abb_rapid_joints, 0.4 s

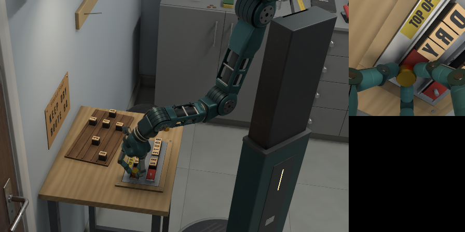R joints -87 9 90 -24 -67 -142, 144 407 37, 0 0 -100, -62 -79 0, 22, tips 0 -20 151, 17 10 152, -16 9 151. Torso joints 805. Base. Camera -946 1174 1239, 62 -53 -58, -61 -79 7
MoveAbsJ [-86.7,9.2,90.3,-23.5,-67.0,-142.5], vmax, fine, tool0;
g_MoveTo 22.3;
Set_thumb [0.0,-20.5,151.3];
Set_index [16.7,9.7,151.7];
Set_middle [-16.1,9.3,151.4];
Set_torso [805.2];
Set_base [0.0,0.0,0.0];

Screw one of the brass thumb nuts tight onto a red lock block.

MoveAbsJ [-90.8,17.6,78.3,-39.9,-91.7,-96.8], vmax, fine, tool0;
g_MoveTo 6.6;
Set_thumb [0.0,-16.3,148.9];
Set_index [8.1,4.3,147.4];
Set_middle [-6.9,4.1,147.3];
